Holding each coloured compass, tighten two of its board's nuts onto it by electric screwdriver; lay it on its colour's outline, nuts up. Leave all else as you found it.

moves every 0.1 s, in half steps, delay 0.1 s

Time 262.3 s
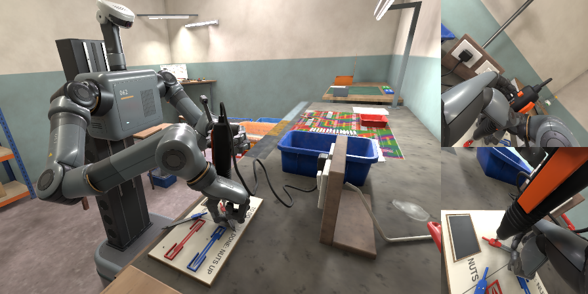C522 R500587354498600499599502511000t518534608i524553610m506545563r487539558e396568372 L499545369470503405405500530037t517480624i526427625m506427624r487462559e477574504

hold
hold
hold
L498498502
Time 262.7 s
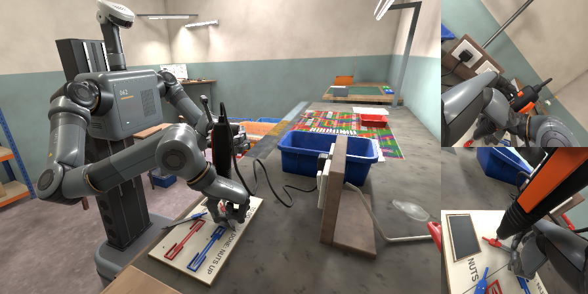C522 R500587354498600499599502511000t518534608i524553610m506545563r487539558e396568372 L499545369470503405405500530037t517480624i526427625m506427624r487462559e477574504

hold
L500498502
hold
hold
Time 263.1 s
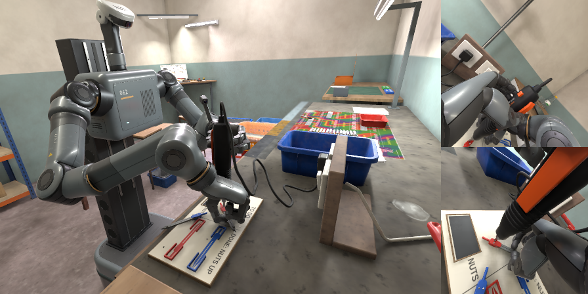C522 R500587354498600499599502511000t518534608i524553610m506545563r487539558e396568372 L499545370470503405405500530037t517480624i526427625m506427624r487462559e477574505

hold
hold
hold
L498496500
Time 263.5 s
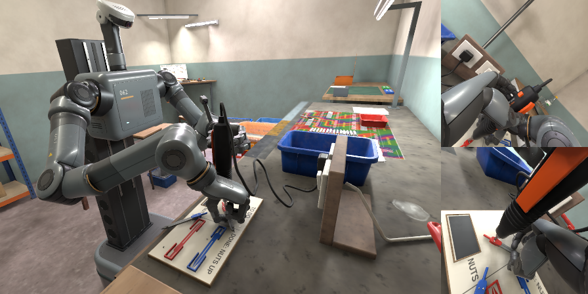C522 R500587354498600499599502511000t518534608i525554610m506545563r487539558e396568372 L499545370470503405405500530037t516480624i526427625m506427624r487462559e476575505

hold
L498498502498502500500
hold
hold
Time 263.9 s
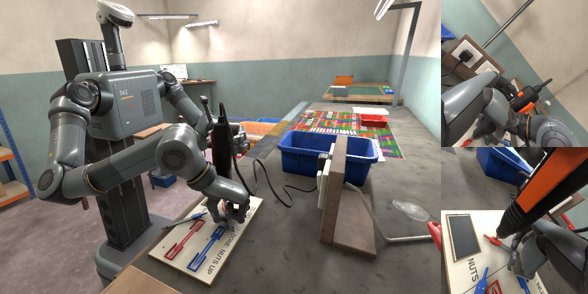C522 R500587354498600499599502511000t518534608i525554610m506545563r487539558e396568372 L499545370470502405405500530037t516480624i526427625m506427624r487462559e476575505

hold
L498498500
hold
hold
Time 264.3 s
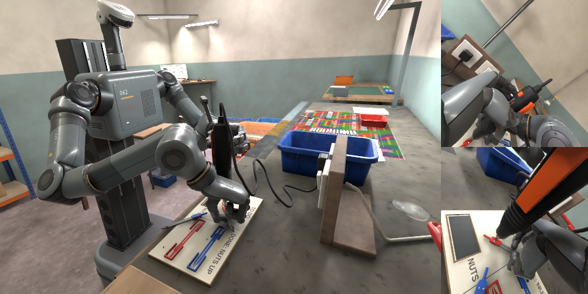C522 R500587354498600499599502511000t518534608i525554610m506545563r487539558e396568372 L499545369470502405405500530037t516480624i526427625m506427624r487462559e476575505

hold
hold
hold
L500496502
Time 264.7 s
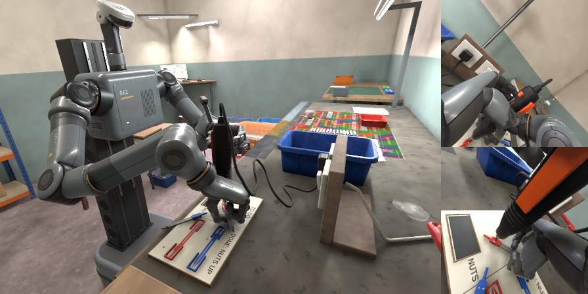C522 R500587354498600499599502511000t518534608i525554610m506545563r487539558e396568372 L499545369470502405405500530037t516480624i526427625m506427624r487462559e476575504

hold
Lt501486498i500501500m500501500r500498507
L498496500i500504499m500504499r500498506
L498494500t502479496i499509499m500509498r500497501
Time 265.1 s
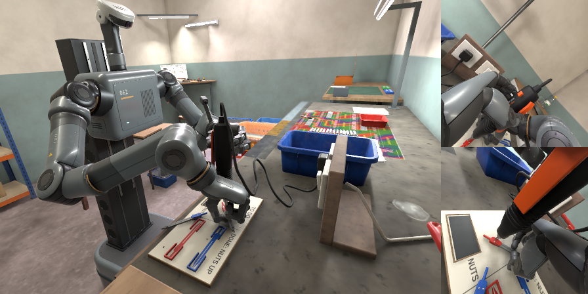C522 R500587354498600499599502511000t518534608i524554610m506545563r487539558e396568372 L499545370470502405405500530041t517482624i526424625m506424625r487461564e476575505

L500490502t502477495i499512498m500512497r500500497
L500488502r500500497
L500488502r500500497
L500488500r500500497
